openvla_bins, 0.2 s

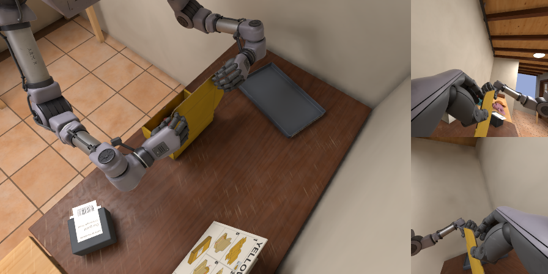R -99 -56 808, 21 -62 75, 85 -27 -46, 20, tips 15 28 125, 22 62 126, 5 65 125, -12 65 122, -32 67 109. L 33 -198 895, -85 51 8, -18 -43 88, 21, tips 15 -29 125, 22 -65 125, 5 -65 125, -12 -65 122, -32 -68 110. Base. Camera 1769, 5 -48 -87

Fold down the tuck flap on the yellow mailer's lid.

129 127 128 128 128 128 30 128 128 128 128 126 128 128 125 128 128 125 128 129 125 128 127 129 128 128 128 128 32 128 126 128 128 131 128 128 131 128 128 131 128 128 131 128 128 128 128
